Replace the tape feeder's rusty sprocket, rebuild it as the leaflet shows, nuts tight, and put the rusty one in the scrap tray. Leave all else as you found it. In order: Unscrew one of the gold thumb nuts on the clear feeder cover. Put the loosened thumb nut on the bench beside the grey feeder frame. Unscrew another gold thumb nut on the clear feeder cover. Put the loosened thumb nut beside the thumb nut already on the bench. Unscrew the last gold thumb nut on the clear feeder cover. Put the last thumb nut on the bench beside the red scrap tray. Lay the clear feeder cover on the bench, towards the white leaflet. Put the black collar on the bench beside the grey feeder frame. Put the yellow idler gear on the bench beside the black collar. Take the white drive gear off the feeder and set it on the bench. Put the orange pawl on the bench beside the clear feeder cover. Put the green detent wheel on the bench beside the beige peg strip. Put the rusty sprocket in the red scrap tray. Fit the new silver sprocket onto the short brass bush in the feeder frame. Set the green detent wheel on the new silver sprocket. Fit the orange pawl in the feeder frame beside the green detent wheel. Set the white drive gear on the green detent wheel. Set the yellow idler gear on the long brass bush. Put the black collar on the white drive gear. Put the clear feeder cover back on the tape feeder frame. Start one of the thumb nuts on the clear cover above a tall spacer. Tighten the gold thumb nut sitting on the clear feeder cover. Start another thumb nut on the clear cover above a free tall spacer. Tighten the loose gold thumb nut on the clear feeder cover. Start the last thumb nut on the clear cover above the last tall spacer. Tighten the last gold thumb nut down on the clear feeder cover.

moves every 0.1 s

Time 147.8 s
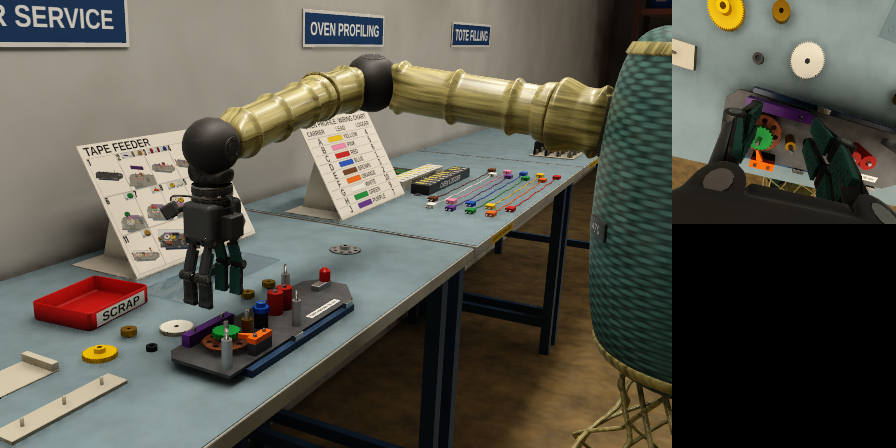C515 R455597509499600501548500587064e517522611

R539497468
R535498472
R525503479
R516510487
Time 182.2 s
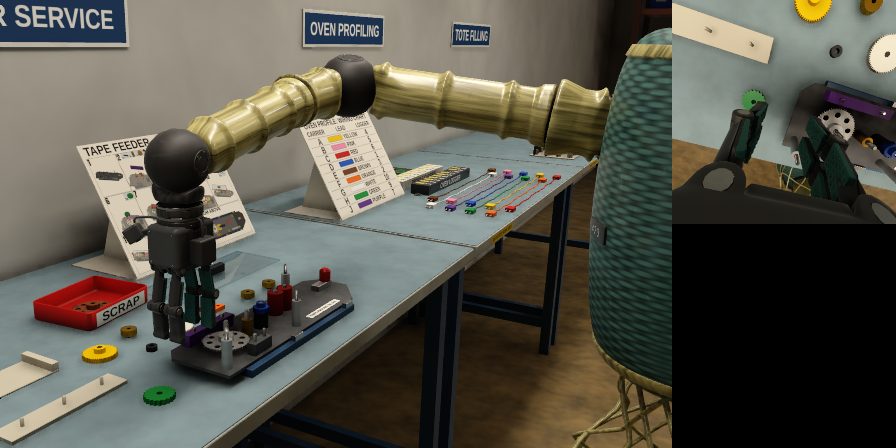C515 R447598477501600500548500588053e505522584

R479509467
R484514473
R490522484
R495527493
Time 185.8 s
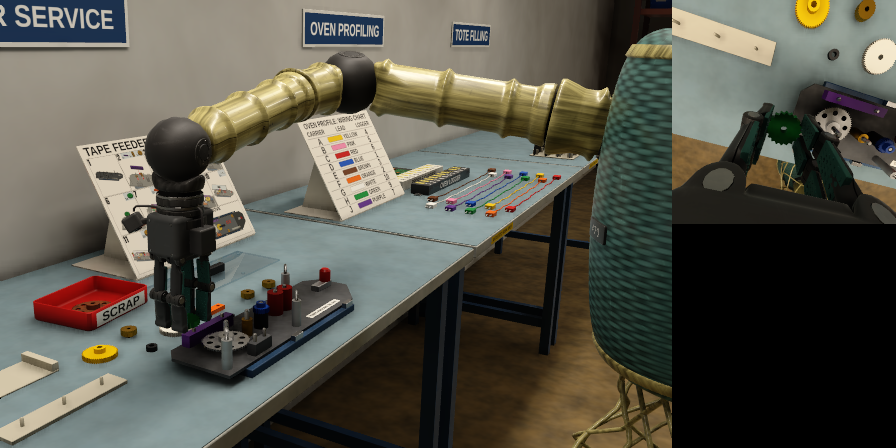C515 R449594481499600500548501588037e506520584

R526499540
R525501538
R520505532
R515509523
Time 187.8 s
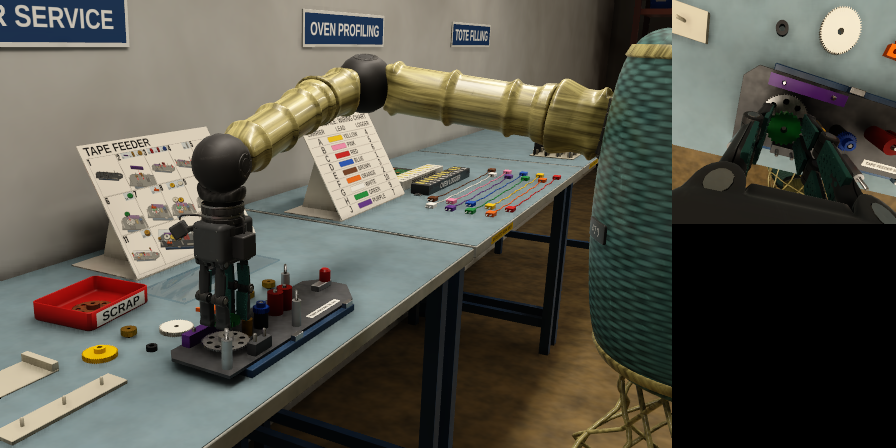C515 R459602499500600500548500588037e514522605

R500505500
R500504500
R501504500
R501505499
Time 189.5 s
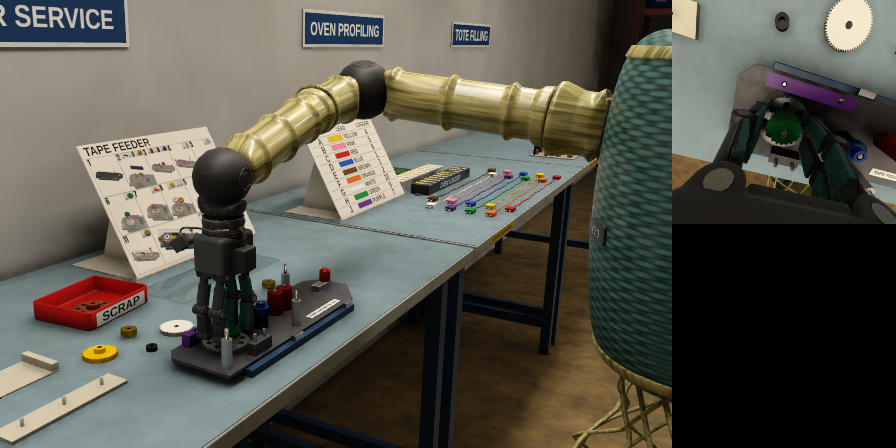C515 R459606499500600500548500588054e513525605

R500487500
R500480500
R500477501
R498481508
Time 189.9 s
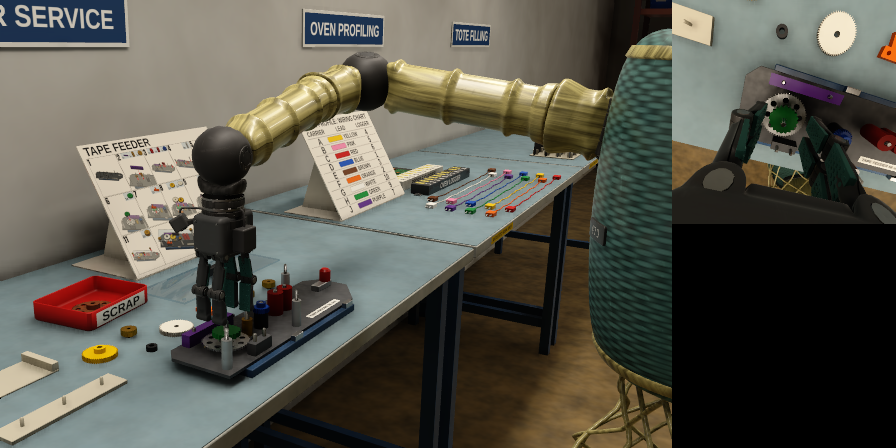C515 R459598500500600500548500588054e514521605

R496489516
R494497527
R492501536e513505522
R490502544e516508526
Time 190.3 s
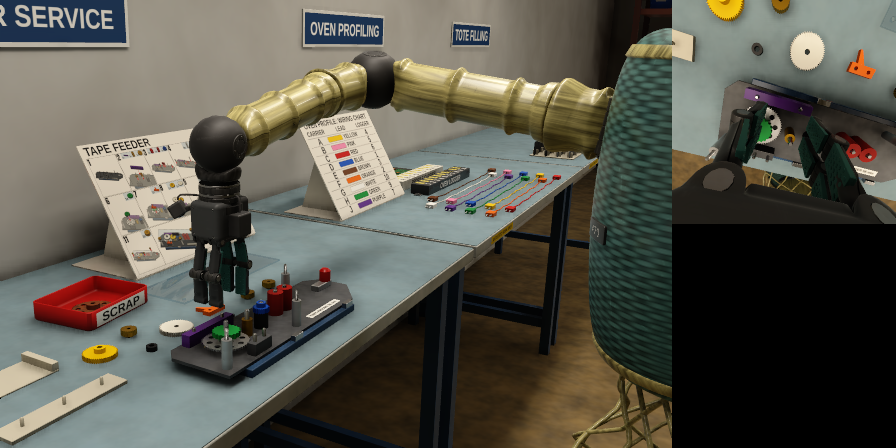C515 R455597513500600500548500588054e518520613

R488503548
R488503550
R488503550
R489507547
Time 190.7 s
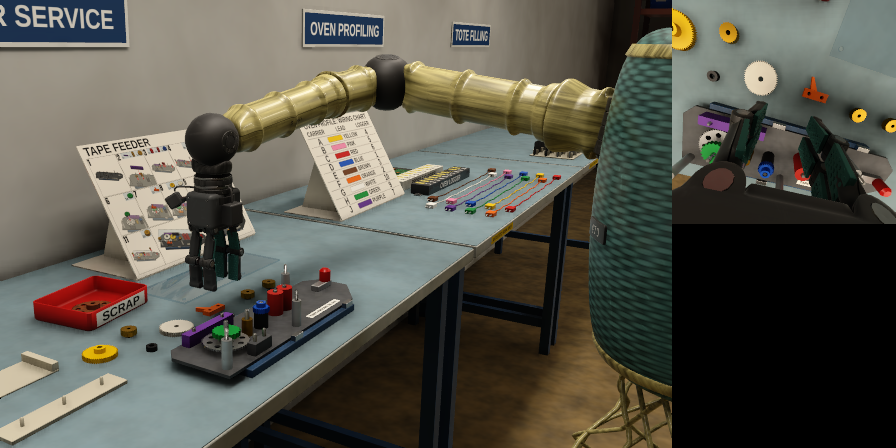C515 R448598535500600499548501588054e526522624

R491512542
R493521532
R495527520
R497524510e500515502
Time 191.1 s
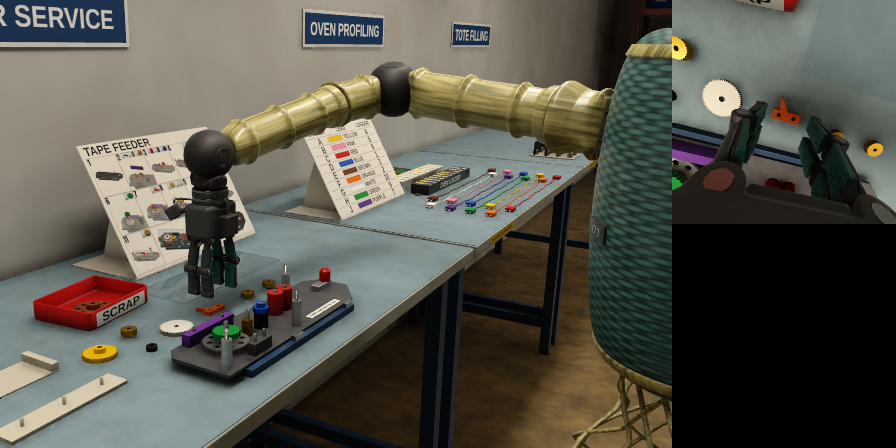C515 R445608547500600500548500588054e530526630

R500516503e500510501
R501508500
hold
hold
hold
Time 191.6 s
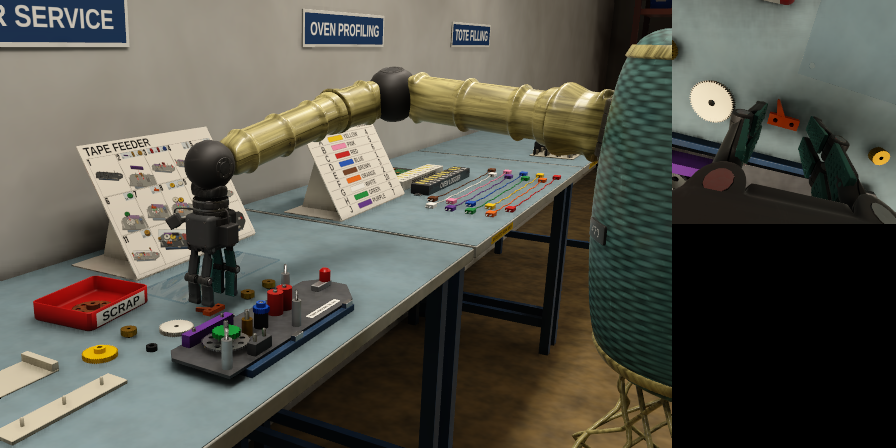C515 R445611547500600500548500588054e530529630

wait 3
R500499499
hold
hold
R500500499
hold
hold
R500505500
R501510500
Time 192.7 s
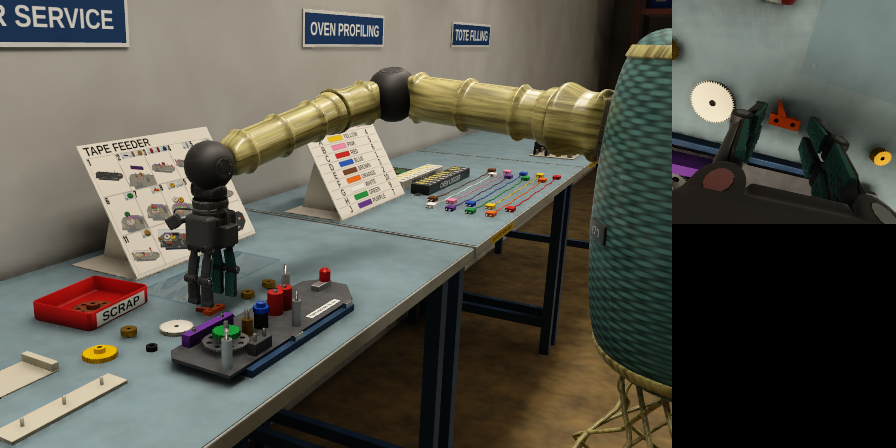C515 R445612547500600500548500588054e530529630

R501512499
R501511499
R500507499
hold
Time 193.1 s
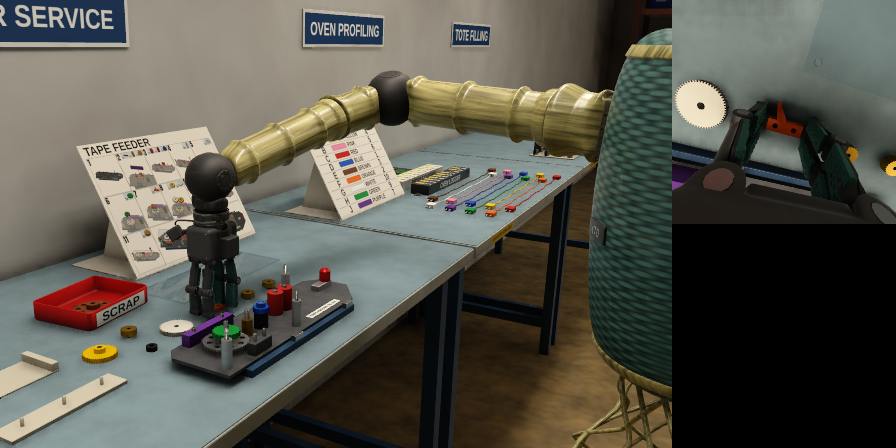C515 R445617547500600500548500588054e529531629

hold
hold
R500499500500500500482
hold
hold
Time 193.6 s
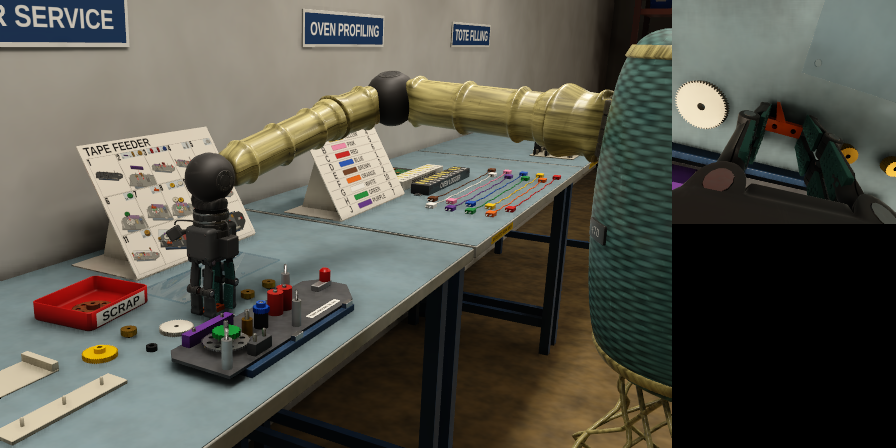C515 R445616547500600500548500588043e529531629

hold
hold
hold
R500493500500500500490
R501485499
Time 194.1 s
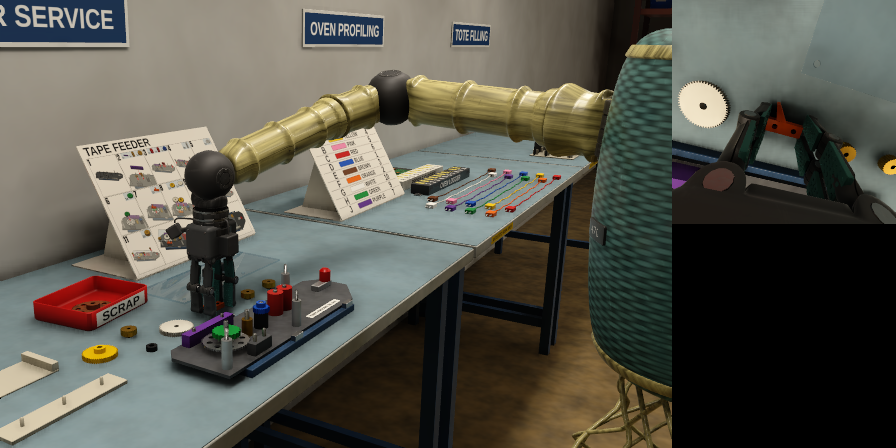C515 R445614547500600500548500588043e529530630

R502473495
R505466490
R510465479e498485496
R515472467e493490491
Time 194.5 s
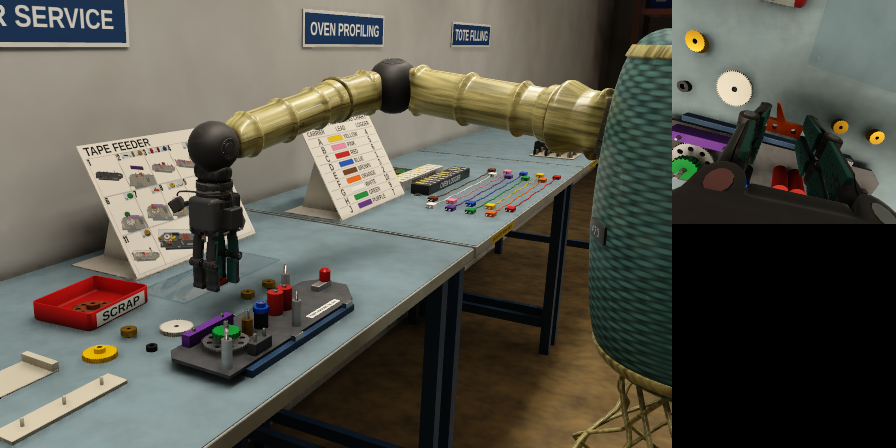C515 R449601541500600500548500588043e530524629

R519482458
R521491454
R522497453
R522498452
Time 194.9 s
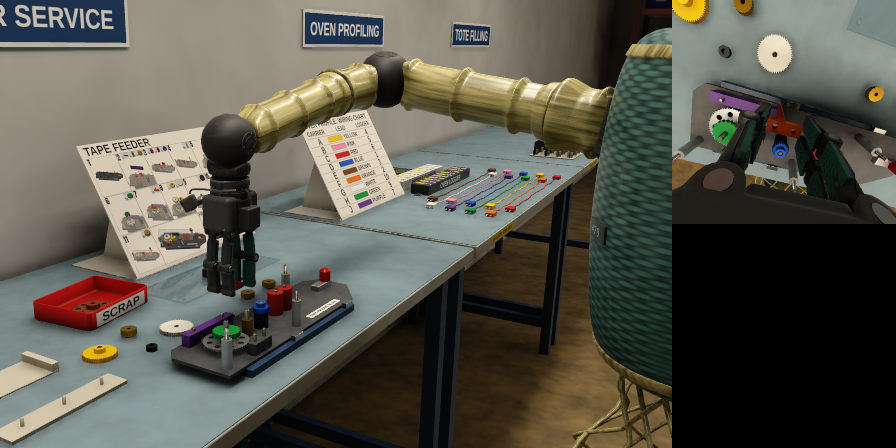C515 R459597521500600500548500588043e525521622

R523497452
R522496453e484497477
R520497457e485499478
R517499464e487499480
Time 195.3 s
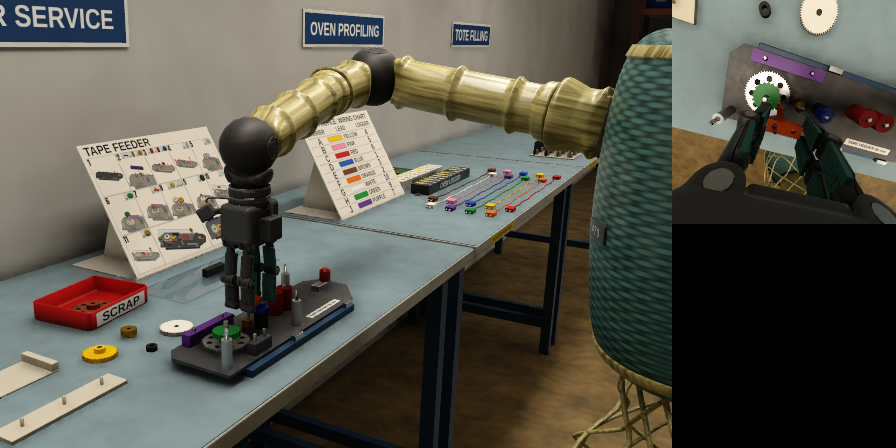C515 R469596502500600500548500588043e518519612

R512503474e490502485
R508508483
R504512492
R502513498
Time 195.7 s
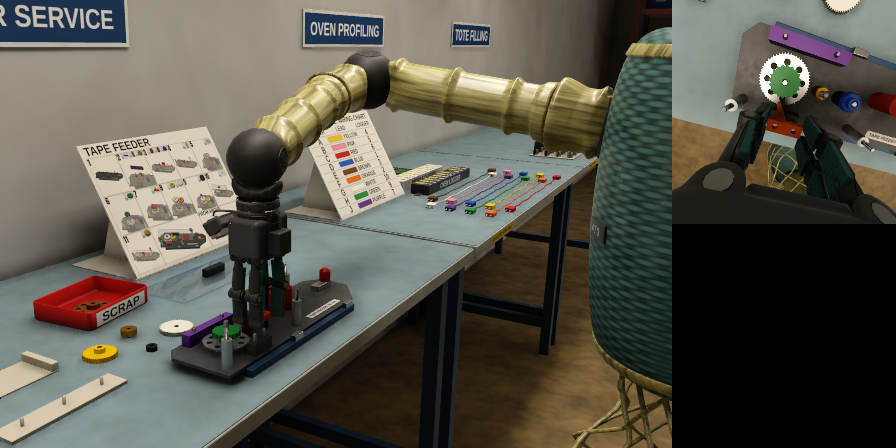C515 R472600496500600500548500588043e515520607

R500508500
hold
hold
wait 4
R501501500
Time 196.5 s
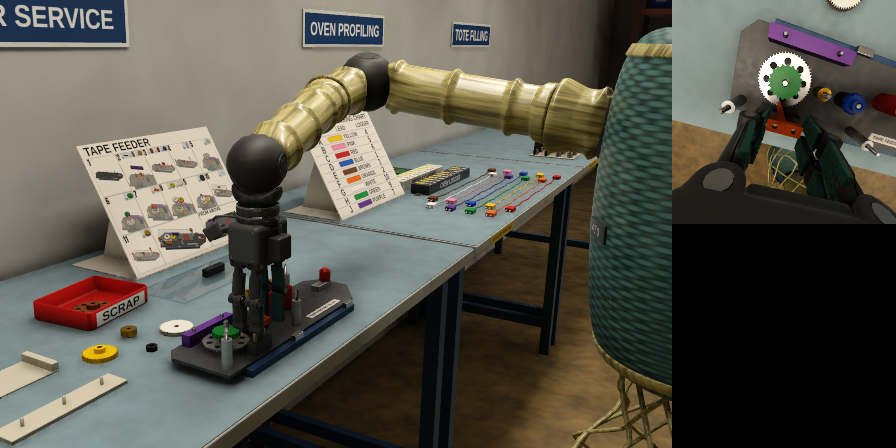C515 R472601496500600500548500588043e515521607

R501503500
R500504500
R500505500
R501505500
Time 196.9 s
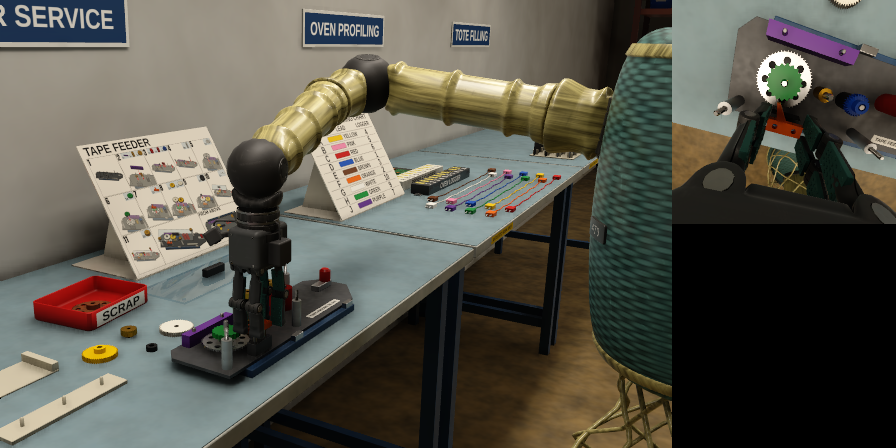C515 R472603496500600500548500588043e515522607

R501505500
R500505500
R500505500
R500505499
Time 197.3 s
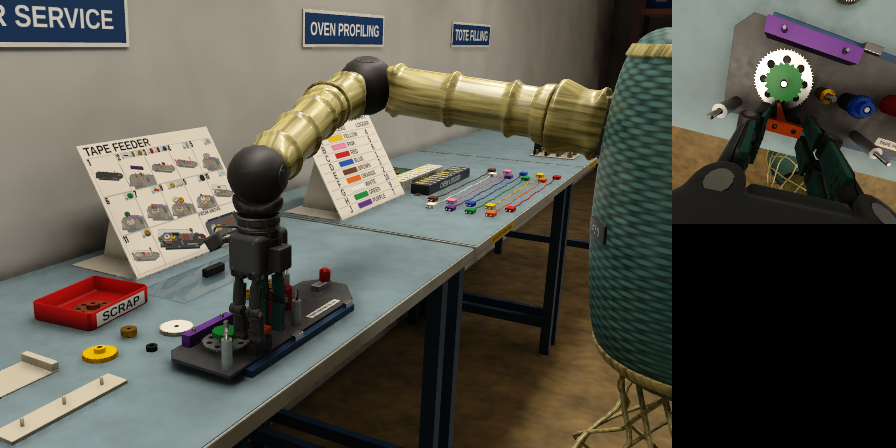C515 R472605496500600500548500588043e515523607

R500505499
R501505500
R501505500
R500504500
hold
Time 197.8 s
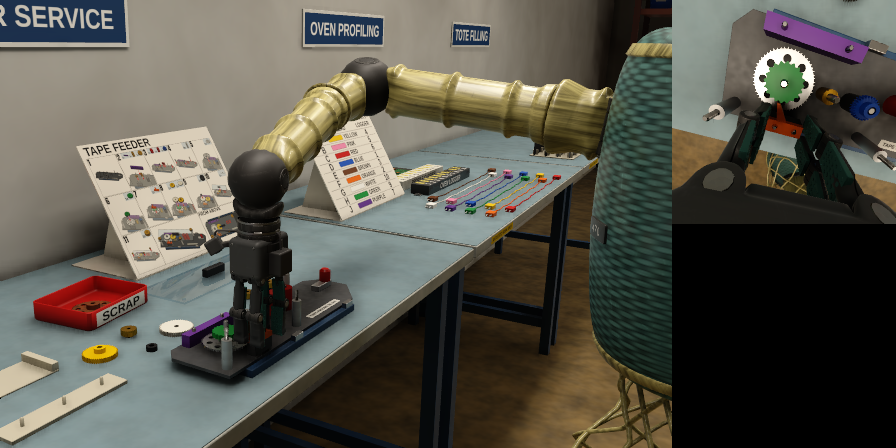C515 R472607496500600500548500588043e515524607

R500500500
hold
hold
hold
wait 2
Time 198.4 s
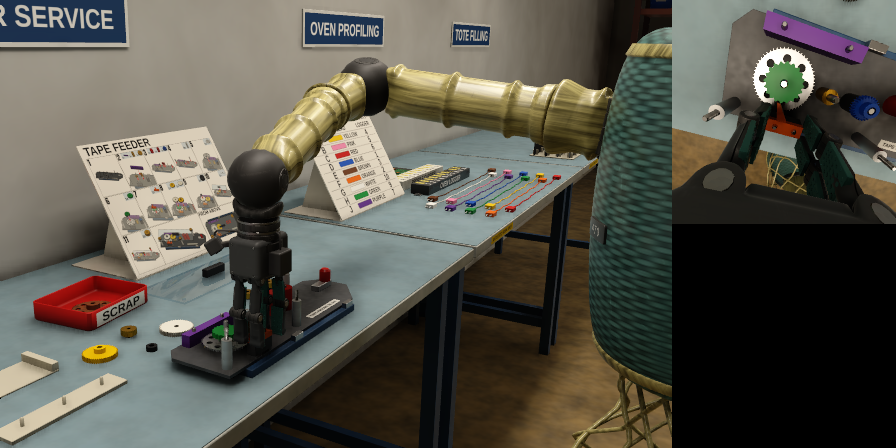C515 R472607496500600500548500588043e515524607

R500500500500500500521
hold
hold
R500499499
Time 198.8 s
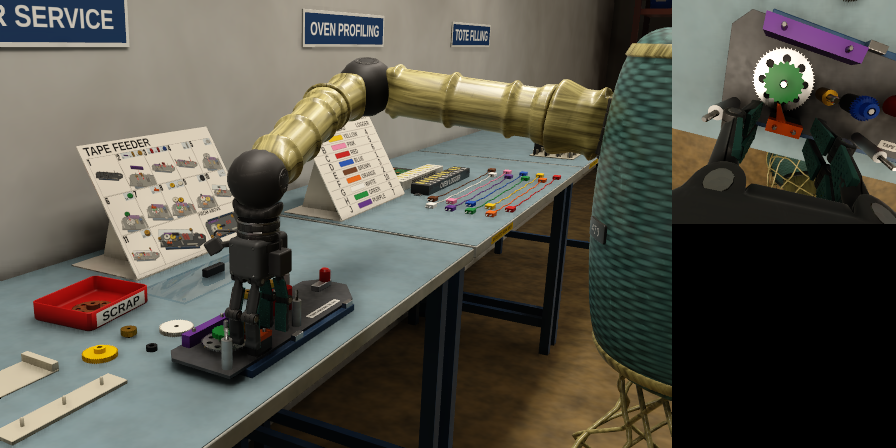C515 R472607496500600500548500588064e515524607

R500494499
R500488500
R500481500
R499477501
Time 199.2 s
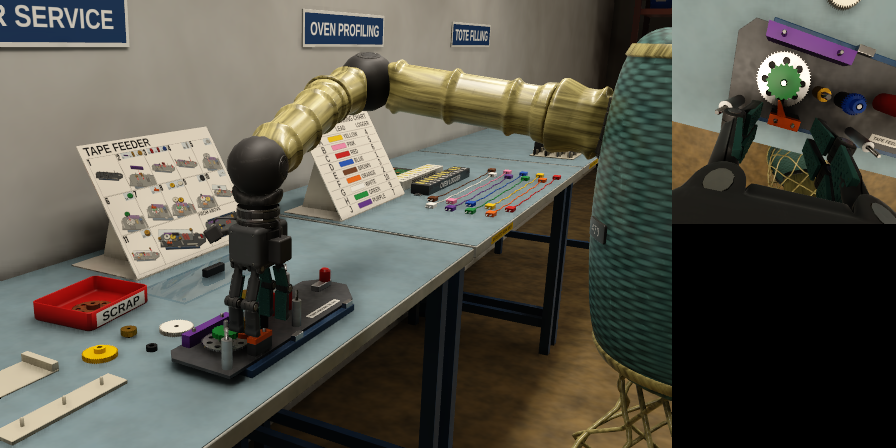C515 R472601496500600500548500588064e515521607

R494481504
R488490509
R479497517
R471501524
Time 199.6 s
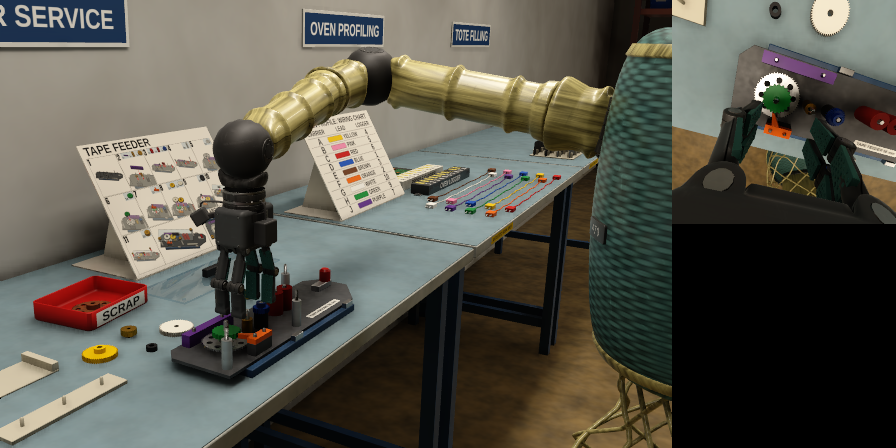C515 R465597502500600500548500588064e516518609

R466503528e504507508
R462503531e503509507
R461503532
R461504531
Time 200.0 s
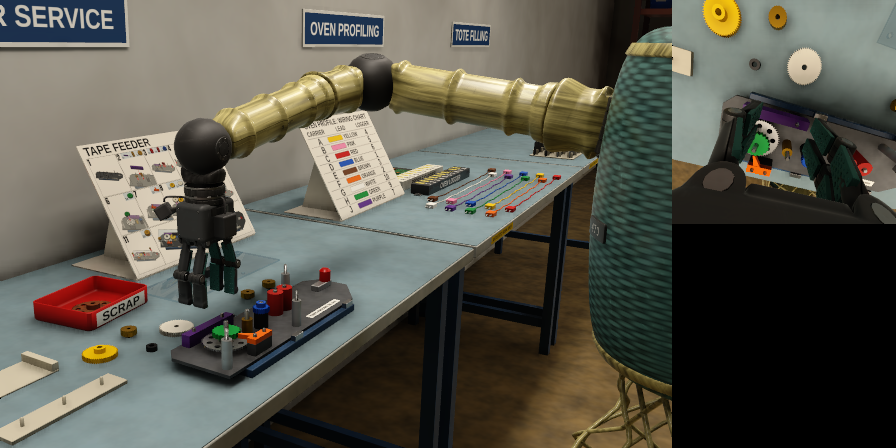C515 R448598515501600499548500588064e517521612

R463507529
R467512526501500501500
R476522519
R484529512
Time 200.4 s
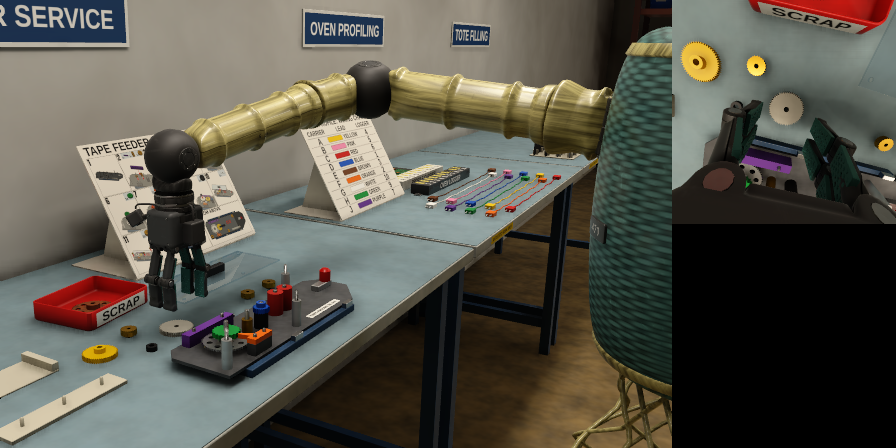C515 R434605524501600500548500588064e516525611

R492525506
R498516501
R501507499
hold
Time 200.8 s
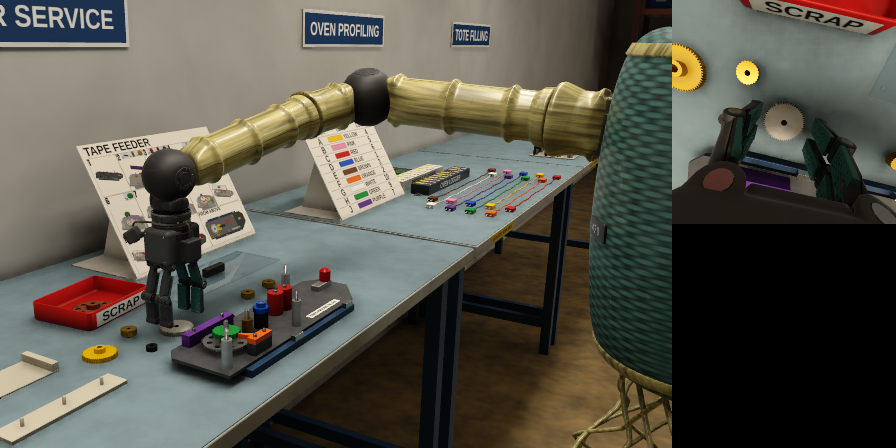C515 R433611525500600500548500588064e516529610

R500500500
R500500500
hold
hold
R500504499
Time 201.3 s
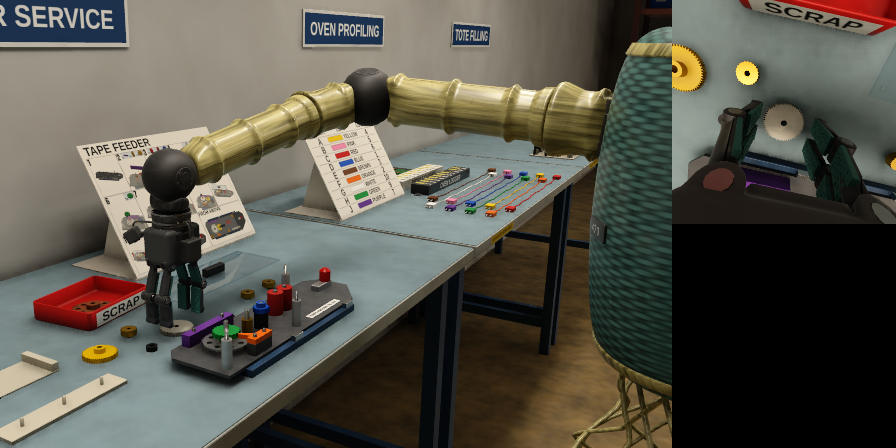C515 R433612525500600500548500588064e516529610

R500509499
R501512500
R501511500
R501507500
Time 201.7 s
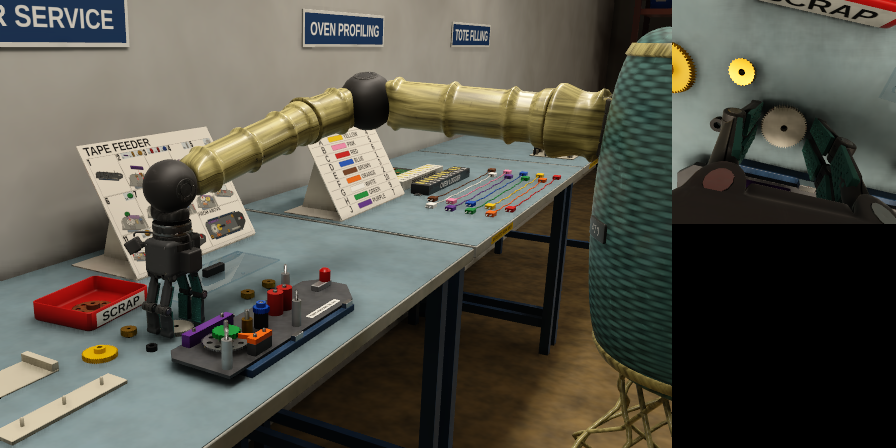C515 R433616525500600500548500588064e515531609

hold
hold
hold
R500499500500500500481
hold
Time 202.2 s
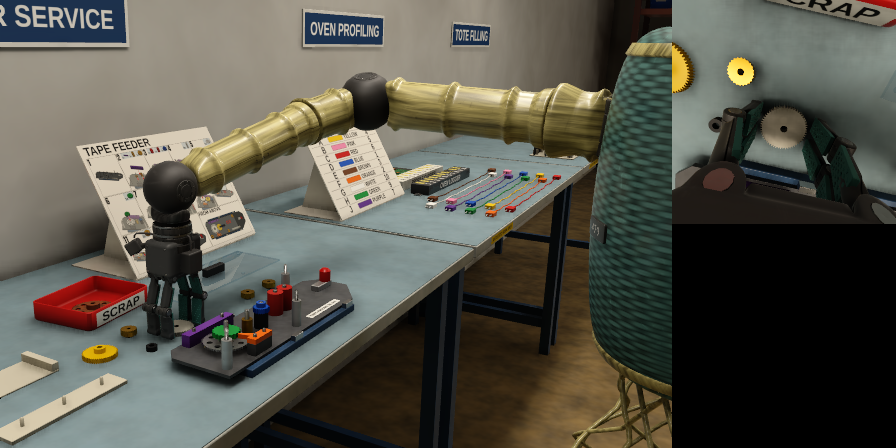C515 R433616525500600500548500588060e515531609

hold
hold
hold
hold
R500501500500500500490
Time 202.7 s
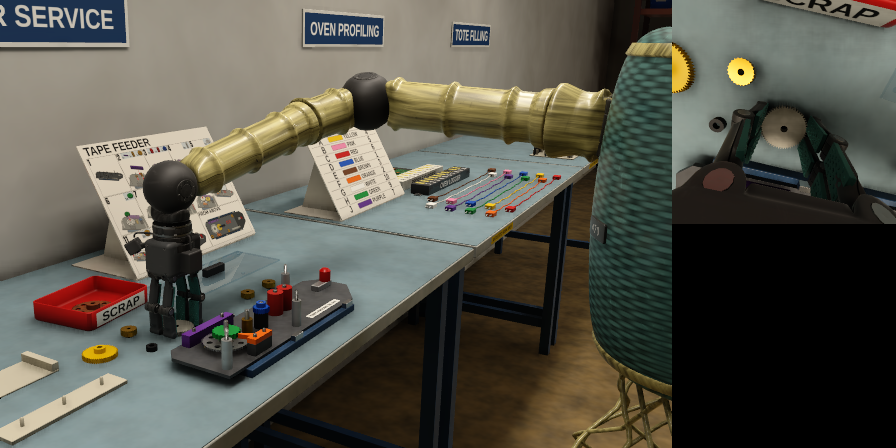C515 R433616525500600500548500588052e515531609

hold
hold
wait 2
R500495500
R500488499e502499503
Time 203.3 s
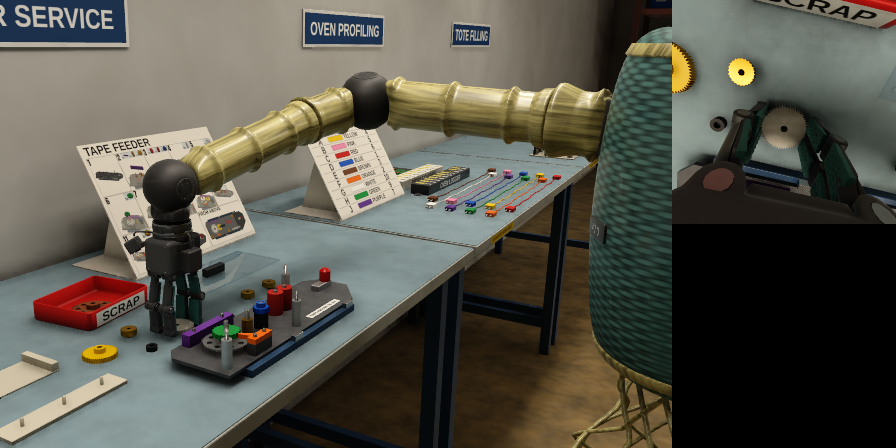C515 R433615525500600500548500588051e515531609

R502475497e502491502
R506467493e502483501
R513464484e502484501
R521467476e501482499
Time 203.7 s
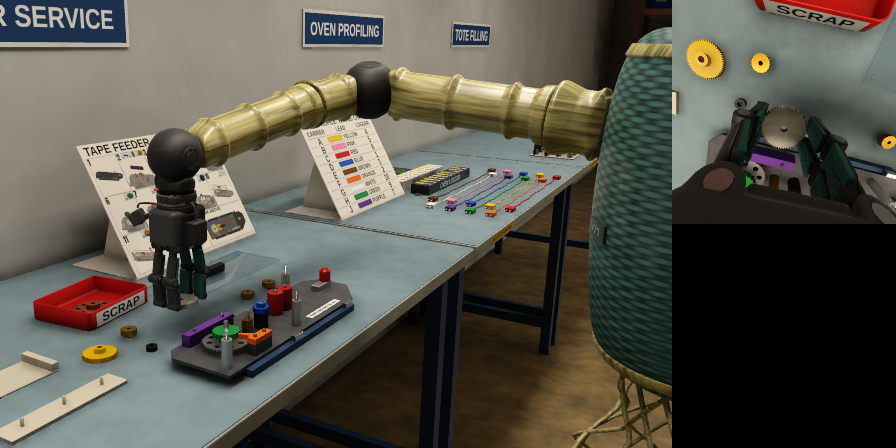C515 R438601521500600500548500588051e517525611

R528480469e499486496
R531489465e498492495
R532494464
R530496467
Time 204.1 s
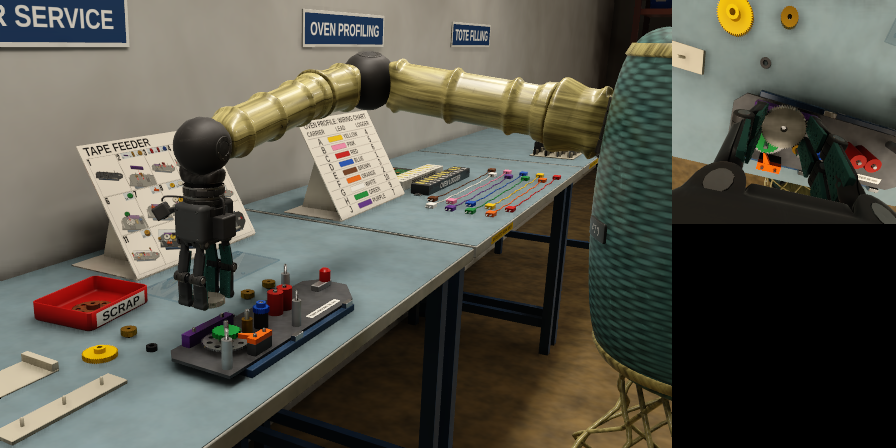C515 R452597507500600501548500588051e516520608

R524498473
R518501480
R511505488
R505508495
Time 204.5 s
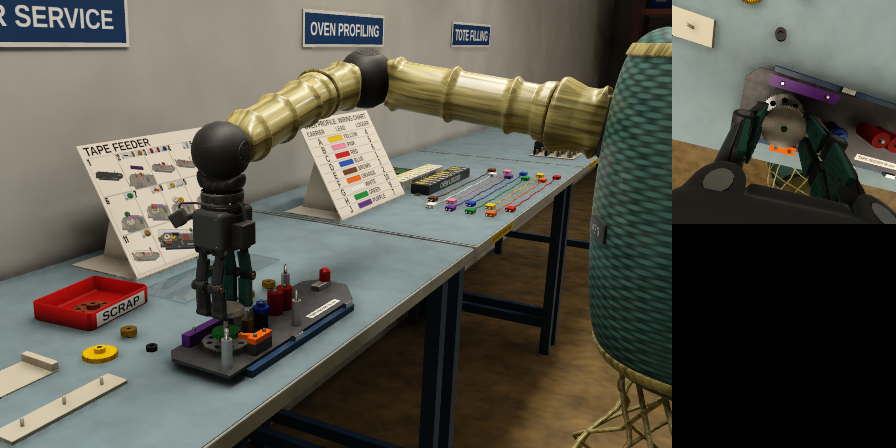C515 R459598500500600501548500588051e514519605

R501507498
hold
hold
R501499500
hold
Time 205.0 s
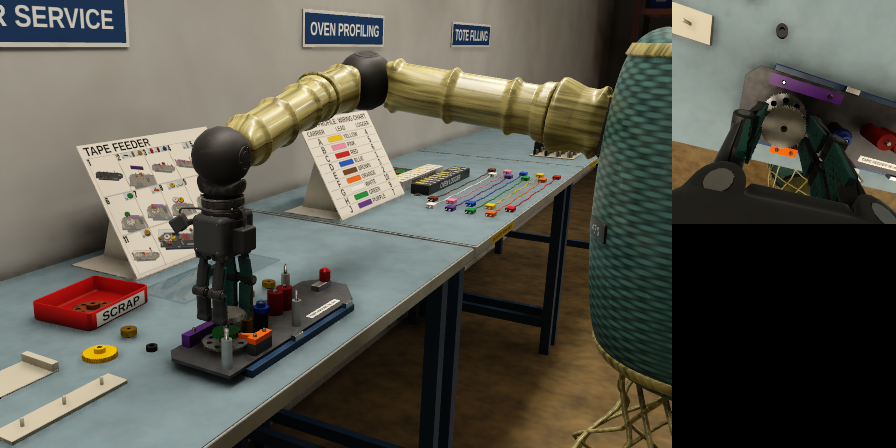C515 R459599499500600500548500588051e514520605

hold
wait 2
R500501500
R500503499
R500504499
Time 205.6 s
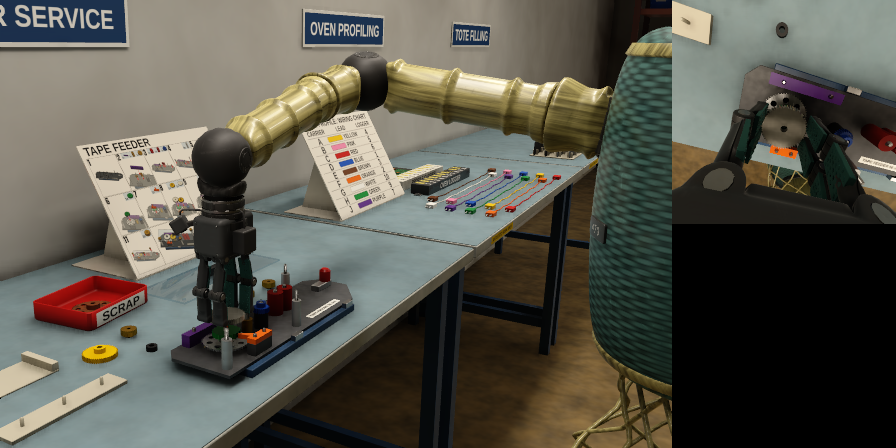C515 R459600499500600500548500588051e514521605

R500504499
R500505500
R500505500
R500505500
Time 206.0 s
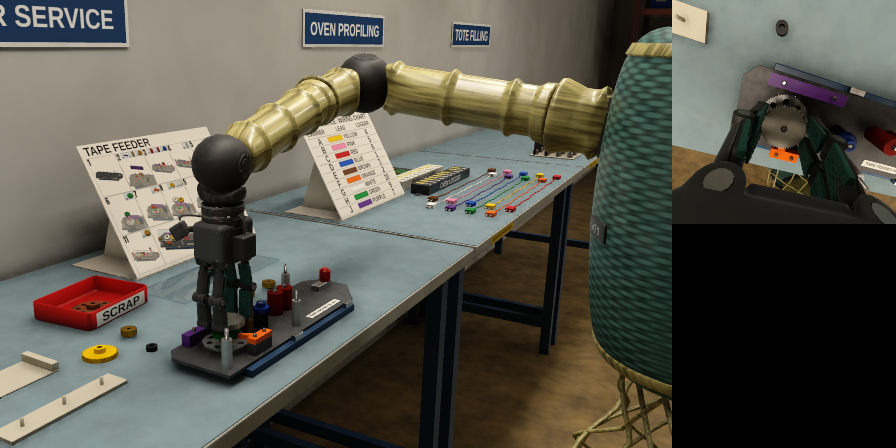C515 R459602499500600500548500588051e514522605

R501505499
R501505499
R500505500
R500504500
